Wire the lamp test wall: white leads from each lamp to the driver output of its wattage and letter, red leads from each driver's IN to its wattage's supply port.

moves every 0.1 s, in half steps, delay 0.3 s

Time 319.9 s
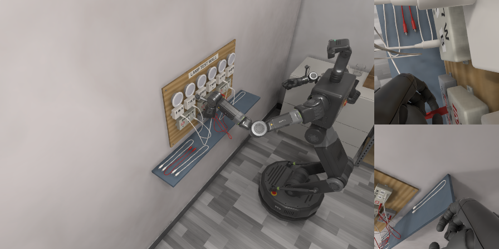C543 R673786655430506429434533568009t518530607i518564608m507543574r490541566l478539560e786794629 L516772576503553585530418550000t518464606i519444608m507455563r490457555l478458551e584754508

hold
L490498502502502502500
L486496507502504504500
L481494511
L479494515502502502500
L481494515
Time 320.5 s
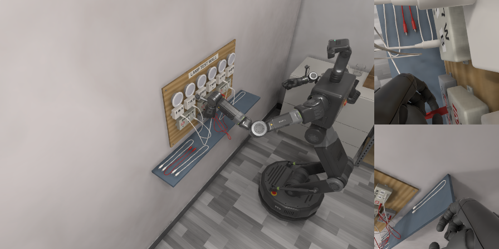C543 R673786655430506429434533568009t518530607i518564608m507543574r490541566l478539560e786794629 L516772576503553585530418549000t518464606i519444608m507455563r490457555l478458551e584754508

hold
hold
hold
hold
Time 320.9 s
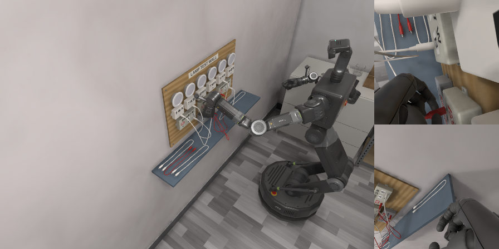C543 R673786654430506429434533567009t518530607i518564608m507543574r490541566l478539560e786794629 L514771577504552585532418548000t517464606i518444608m507455563r490457555l478458551e583753511

hold
hold
hold
hold
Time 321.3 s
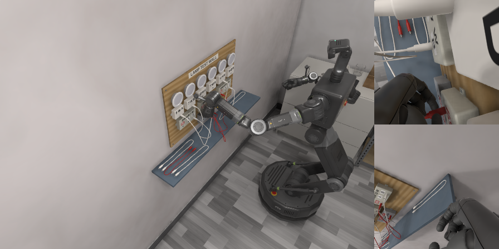C543 R673786654430506429434533568009t518530607i518564608m507543574r490541566l478539560e786794629 L514771577504552585532418548000t517464606i518444608m507455563r490457555l478458551e583753511

hold
L494496508
L500498502
L506498496
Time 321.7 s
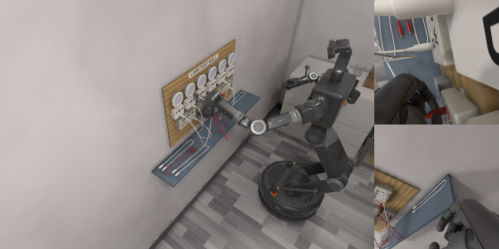C543 R673786654430506429434533568009t518530607i518564608m507543574r490541566l478539560e786794629 L514771577504552585532418548000t517464606i518444608m507455563r490457555l478458551e583753511

L508498496
hold
hold
hold
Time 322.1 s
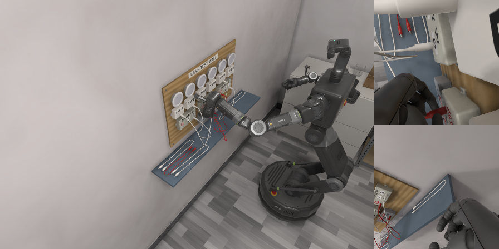C543 R673786655430506429434533568009t518530607i518564608m507543574r490541566l478539560e786794629 L514771577504552585532418548000t518464606i519444608m507455563r490457555l478458551e583753510

hold
hold
hold
Lt502487493i503512491
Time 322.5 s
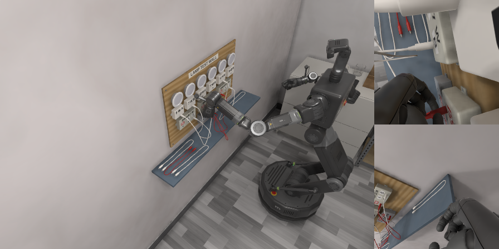C543 R673786655430506429434533568009t518530607i518564608m507543574r490541566l478539560e786794629 L514771577504552585532418548000t519464606i519444608m507455563r490457555l478458551e584753509

Lt501497498i501503498
Lt500501500i500499500
Lt500502500i500499500
Lt500502500i500498500
Lt500503500i500498500
Lt499505500i499493499m500501503r500501502l500501501
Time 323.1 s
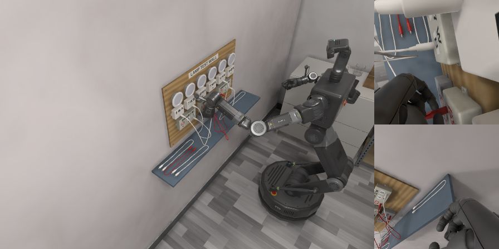C543 R673786655430506429434533567009t518530607i518564608m507543574r490541566l478539560e786794629 L514771577504552585532418548001t519465606i519443608m507455563r490457555l478458551e584753509

Lm500501507r500502506l501502505
Lt499502500i499496500m500502507r500501504l500501504
Lm499500506r501503504l501502504
Lm499500505r501502504l501501504
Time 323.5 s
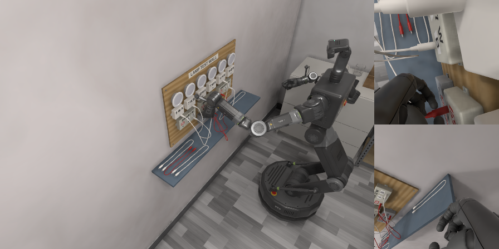C543 R673786655430506429434533568009t518530607i518564608m507543574r490541566l478539560e786794629 L515771577504552585532418548008t519469606i518438608m507456565r490458557l478459551e584753509

Ll501500504
Lm500500502r500500502e502512510
L500498500r499500502e501516516
L503492486l500500501e502508500
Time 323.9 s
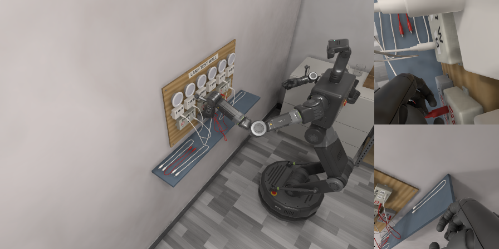C543 R673786655430506429434533568009t518530607i518564608m507543574r490541566l478539560e786794629 L515771577504552585532418548009t518470606i517435608m506457573r491461563l479461557e584753509

L506478464e503494472
L525464439r500499501
L547452424
L564444411508508506500
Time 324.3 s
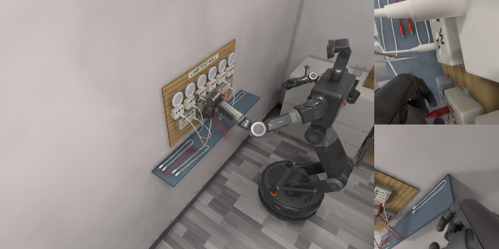C543 R673786655430506429434533568009t518530607i518564608m507543574r490541566l478539560e786794629 L515770575504552585532418548009t518470606i517435608m506457574r490461565l479461559e584755510

L572442405515516513500
L572452421521522519500e561498379
L568464449521526521500e560504403
L563478475523528521500e555528434
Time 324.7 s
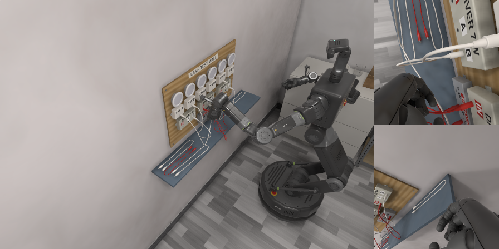C543 R673786655430506429434533567009t518530607i518564608m507543574r490541566l478539560e786794629 L524761560505550587536418545009t518470606i517435608m506457574r490460566l479461560e588754496

L570494501525530523500e552564464
L585510528529532527500
L600524546531536531500
L610528557535538534500
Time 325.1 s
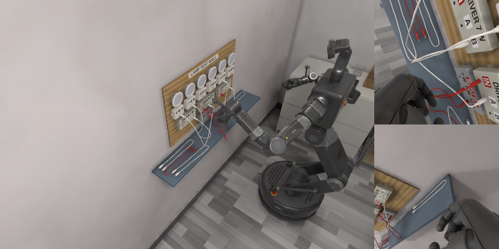C543 R673786654430506429434533568009t518530607i518564608m507543574r490541566l478539560e786794628 L537754551513538592553419526009t518470606i517435608m506457574r490460566l479461560e599755476

L613530561535538534500e575610521
L613530563535538532500e577598525
L611530563535538532500
L611534563535538532500
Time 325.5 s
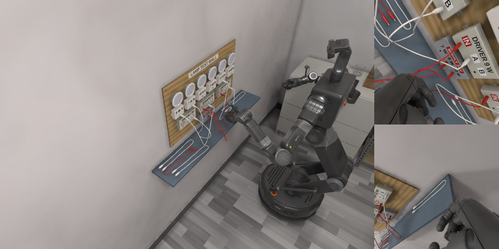C543 R673786655430506429434533568009t518530607i518564608m507543574r490541566l478539560e786794629 L558758559529522593572431495009t518470606i517435608m506457574r490460566l479461560e611776476

L610540559533536531500
L608552549531534529500
L605568533521524521500
L601586517
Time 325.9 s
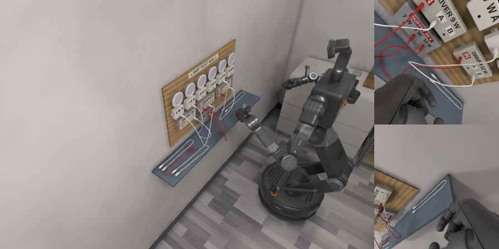C543 R673786655430506429434533568009t518530607i518564608m507543574r490541566l478539560e786794629 L580764571548510587579452462009t518470606i517435608m506457574r490460566l479461560e626795482

L586586504502504502500
L564572499
L536548498
L514522499
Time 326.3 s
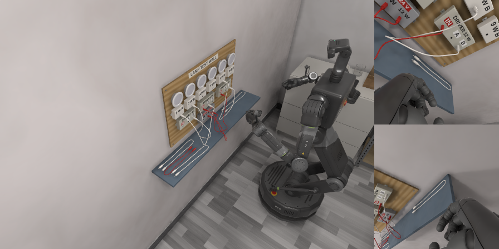C543 R673786655430506429434533568009t518530607i518564608m507543574r490541566l478539560e786794629 L601778576558506581578468447009t518470606i517435608m506457574r490460566l479461560e647806488

L500506500500500500500
hold
hold
hold
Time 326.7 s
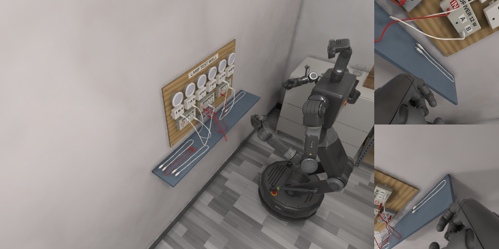C543 R673786655430506429434533567009t518530607i518564608m507543574r490541566l478539560e786794629 L608786576558506581578468446009t518470606i517435608m506457574r490460566l479461560e661807487

hold
B500502500
B500507500
B500514500
B500521500
B500528500
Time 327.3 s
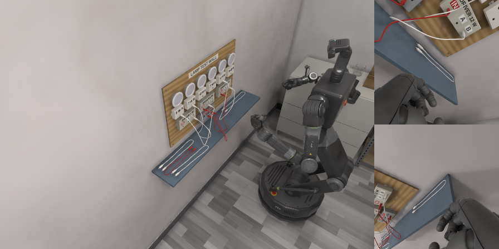C543 R673786655430506429434533567009t518530607i518564608m507543574r490541566l478539560e785794629 L608786575558506581578468447009t518470606i517435608m506457574r490460566l479461560e661807487

B500535500
B500542500
B501547500
B501553500
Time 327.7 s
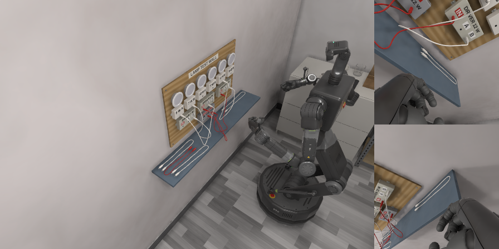C543 R667786647430506429434533567009t518530607i518564608m507543574r490541566l478539560e781794623 L602786568558506581578468447009t518470606i517435608m506457574r490460566l479461560e656807481

B500557500
B500562500
B500566500
B501570500
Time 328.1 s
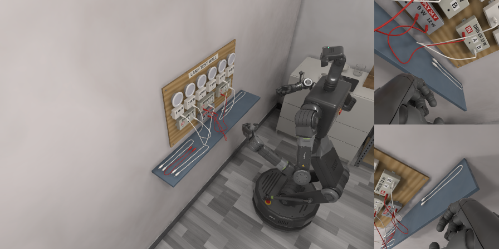C543 R656786634430506429434533567009t518530607i518564608m507543574r490541566l478539560e768794608 L590786555558506581578468447009t518470606i517435608m506457574r490460566l479461560e644807467

B500571499
B501573499
B500573500
B500575500
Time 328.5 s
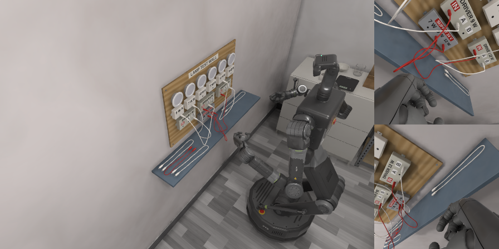C543 R637786611430506429434533567009t518530607i518564608m507543574r490541566l478539560e751794588 L571786532558506581578468447009t518470606i517435608m506457574r490460566l479461560e627807446

B500574500
B501572500
B501570500
B501567500
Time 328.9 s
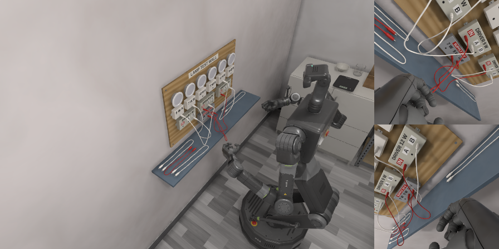C543 R617786588430506429434533568009t518530607i518564608m507543574r490541566l478539560e732794564 L551786509558506581578468446009t518470606i517435608m506457574r490460566l479461560e607807423

B500565500
B500561500
B500556500
B500551500
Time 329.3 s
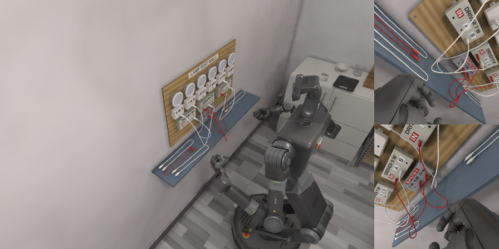C543 R598786566430506429434533568009t518530607i518564608m507543574r490541566l478539560e713794542 L533786487558506581578468446009t518470606i517435608m506457574r490460566l479461560e588807401

B500545500
L502498506 B501539500
B501533500
B500525500
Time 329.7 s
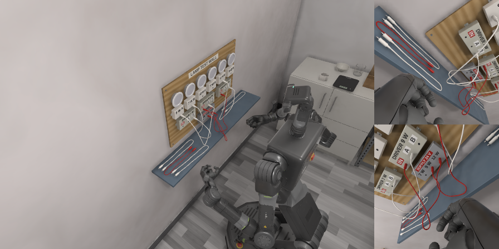C543 R584786548430506429434533568009t518530607i518564608m507543574r490541566l478539560e698794524 L518786469558506581578468446009t518470606i517435608m506457574r490460566l479461560e573807383

B500519500
B500511500
hold
hold
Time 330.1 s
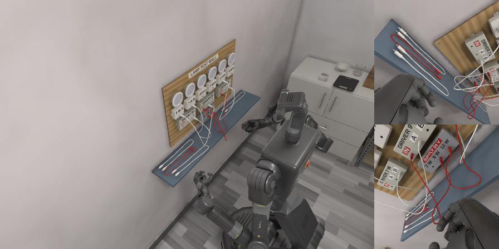C543 R575786539430506429434533568009t518530607i518564608m507543574r490541566l478539560e689794514 L510786460558506581578468446009t518470606i517435608m506457574r490460566l479461560e564807372

R502500508
R505504530506496496500
R510508556516490491500
R518514597527484485500
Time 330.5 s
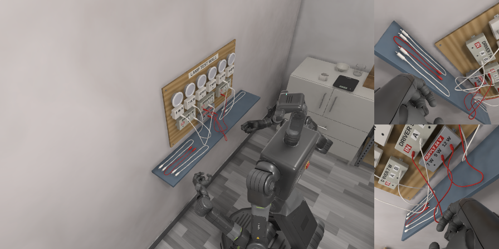C543 R575786538430506429434533568009t518530607i518564608m507543574r490541566l478539560e687794511 L509786459558506581578468446009t518470606i517435608m506457574r490460566l479461560e562807370

R526518627533480481500
R532518646537480480500
R532518648539478478500
R532520646541478478500
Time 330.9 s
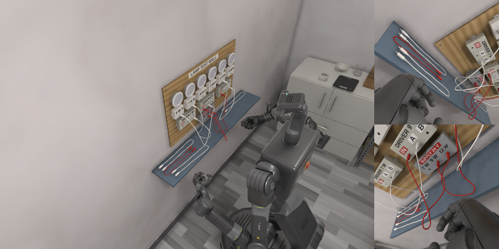C543 R577788550436519425431529566009t518530607i518564608m507543574r490541566l478539560e686792520 L509786459558506581578468446009t518470606i517435608m506457574r490460566l479461560e562807370

R528520641541478478500
R518522641541478478500
R504522638541480478500
R482522629539480478500
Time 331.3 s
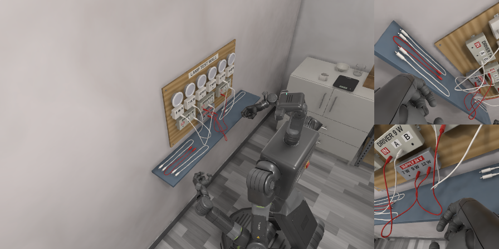C543 R584794579452546425425522562009t518530607i518564608m507543574r490541566l478539560e679782541 L509786459558506581578468446009t518470606i517435608m506457574r490460566l479461560e562807370

R461522616537482480500e373482564
R441522604535482482500e354488552
R428524593533484481500e348474543
R424524589533484481500e352444541
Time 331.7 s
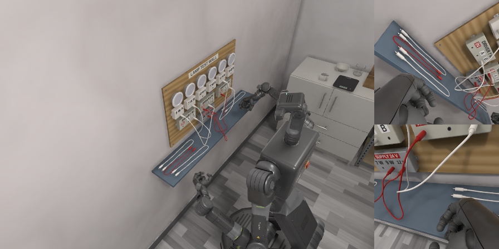C543 R586799605470570435419518556009t518530607i518564608m507543574r490541566l478539560e665773558 L509786459558506581578468446009t518470606i517435608m506457574r490460566l479461560e562807370

R433520571529486485500e376432533
R448514554523488489500e397428521
R462510538516492491500
R477504523512496495500
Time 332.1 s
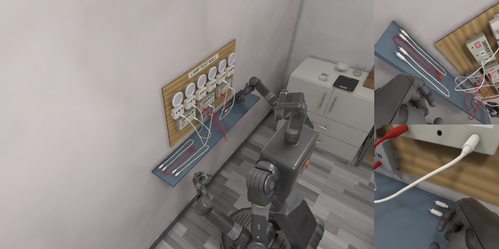C543 R574804624486584448415516550009t518530607i518564608m507543574r490541566l478539560e636767568 L509786459558506581578468446009t518470606i517435608m506457574r490460566l479461560e562807370

hold
R498502502
hold
hold
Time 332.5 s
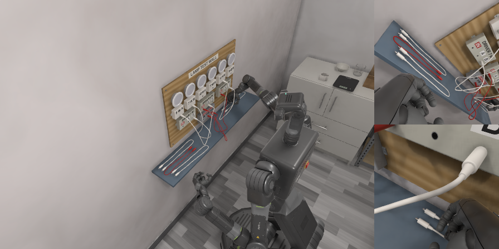C543 R568805631492589455413516547009t518530607i518564608m507543574r490541566l478539560e619753571 L509786459558506581578468446009t518470606i517435608m506457574r490460566l479461560e562807370

hold
R498498498
R498498498t500497500i500503500
R494502494500506500500t499491501i499509500
R491504488500510500500t498488501i498514500
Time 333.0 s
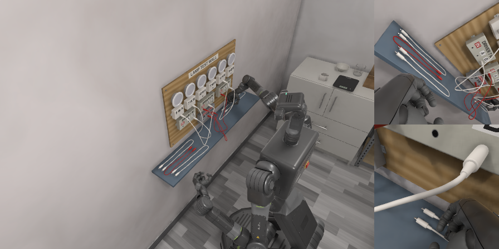C543 R568806631492589456413516547009t518530607i518564608m507543574r490541566l478539560e619753571 L509786459558506581578468446009t518470606i517435608m506457574r490460566l479461560e562807370

R491508484500512498500t497486507i498516508
R489506481500512500500t497485513i498516516
R489508481500512500500t499488513
R487508481498512500500
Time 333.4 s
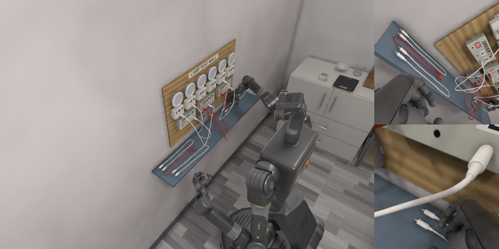C543 R567807630491590456415516550021t517522607i517573608m507543574r490541566l478539560e622758570 L509786459558506581578468446009t518470606i517435608m506457574r490460566l479461560e562807370

R487508483498512500500
R487508483500512500500
R489510483500510500500t500498501
R489512485500510500500
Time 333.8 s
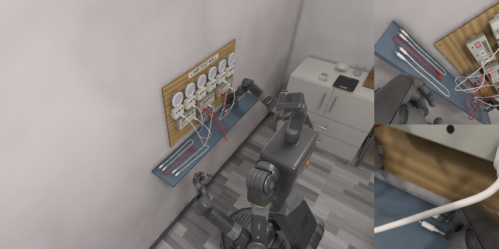C543 R565808627488590457419516556045t515506622i514589624m507543574r490541566l478539560e628766568 L509786459558506581578468446009t518470606i517435608m506457574r490460566l479461560e562807370

R492522492
R500526494
R513518487
R525506477
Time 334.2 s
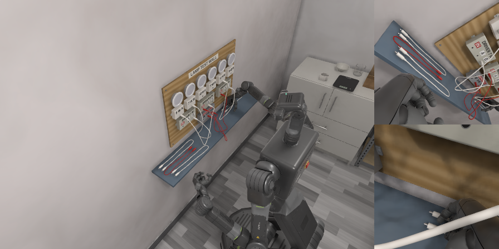C543 R562810624485589458423516562046t515505623i515589624m507543574r490541566l478539560e631770566 L509786459558506581578468446009t518470606i517435608m506457574r490460566l479461560e562807370

R535504470
R537504468
R538504466i500498500
R538504466
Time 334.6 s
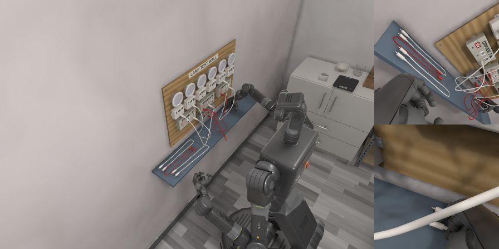C543 R564813622484590459424515563048t515504623i515590624m507543574r490541566l478539560e635774564 L509786459558506581578468446009t518470606i517435608m506457574r490460566l479461560e562807370

R537504468
R535504468i500497500
R535504468
R533504471
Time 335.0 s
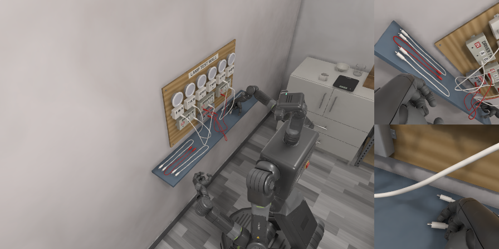C543 R571814616483590459424515563048t515504623i515590624m507543574r490541566l478539560e646777562 L509786459558506581578468446009t518470606i517435608m506457574r490460566l479461560e562807370

R521502481
Ri499498500
hold
hold
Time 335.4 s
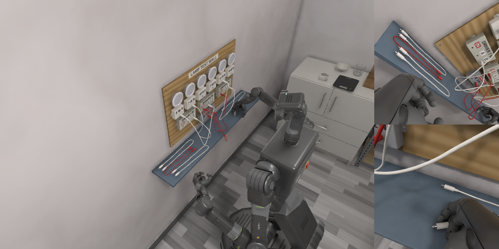C543 R577814611483590459424515563047t515504623i516589624m507543574r490541566l478539560e656778558 L509786459558506581578468446009t518470606i517435608m506457574r490460566l479461560e562807370

R502478510504500504500t500502498i499496495
R501452528509500512500t500506492i500491486
R477440561513500517500t501512484i501489485
R450456582513500515500t501511486i502490490
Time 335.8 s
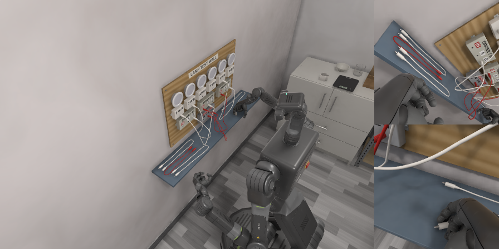C543 R579814610484590459424515563047t515504623i515589623m507543574r490541566l478539560e657778558 L509786459558506581578468446009t518470606i517435608m506457574r490460566l479461560e562807370

R434484581t501510491i502490497
R439506563t501509497i501490499
R460512534t501512499i500495500
R481506513502500500500i501495500
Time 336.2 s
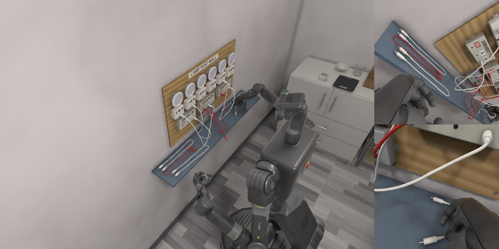C543 R576805619476590465423504564029t516516609i516576608m507543574r490541566l478539560e651776561 L509786459558506581578468446009t518470606i517435608m506457574r490460566l479461560e562807370

Rt500499500i501498499
Rt500501498i502491496m500500498r500500498l501500498
Rt500498500i500499500m499500500r500500501l501500500
Rt500503500r500500501
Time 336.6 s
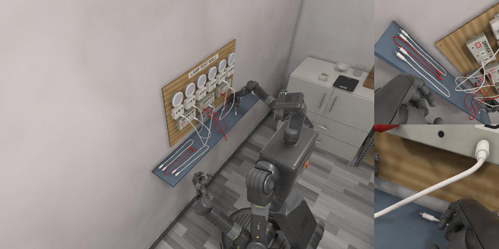C543 R567806628475590466423503564012t517528606i517567608m507543574r490541566l478539560e639773565 L509786459558506581578468446009t518470606i517435608m506457574r490460566l479461560e562807370

Rt500503500i499499501r500500501
R498498496t501510496i501491496m500500497r500500497l500501498
Rt500501500i500499500m501500500r499500500l500501500
Ri499504501r500500501l500500501
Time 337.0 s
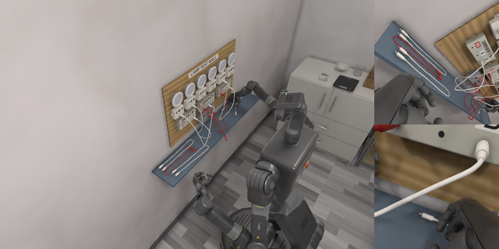C543 R567806628475591466423502564011t517528606i518563607m506543574r490540566l479539559e639773565 L509786459558506581578468446009t518470606i517435608m506457574r490460566l479461560e562807370

Ri499506503
Rt500498501
hold
R492502498t500494501i499506500
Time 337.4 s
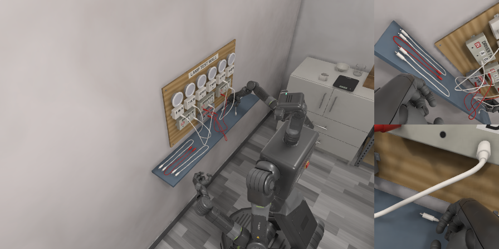C543 R567806628475591466423502564005t517532605i518561607m507543573r490540565l479540559e639773565 L509786459558506581578468446009t518470606i517435608m506457574r490460566l479461560e562807370

R484508497t499489501i498511499
R474514497t498485504i498515503
R472516497t497485510i498517511
R470516497t499485515i499516517
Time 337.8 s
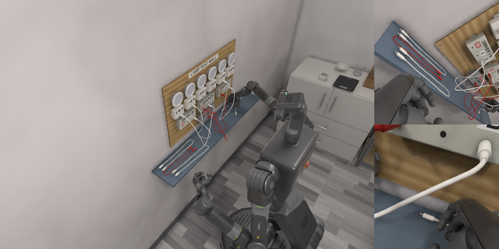C543 R567807628475591466423502564013t517527607i517567608m507543574r490541566l479539560e639773565 L509786459558506581578468446009t518470606i517435608m506457574r490460566l479461560e562807370

R472516497t502484513i500512512
R476522499t501488507
R482530503t501494502i500504501
R494526500t500498501
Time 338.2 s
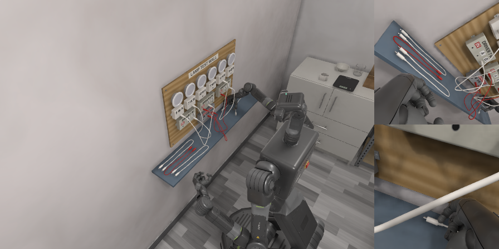C543 R562810627475591466423502564044t515507620i515590623m507543574r490541566l479539560e635774564 L509786459558506581578468446009t518470606i517435608m506457574r490460566l479461560e562807370

R511514488t500499500i500503500
R525504479t499499500
R533502473500500500500
R533500471
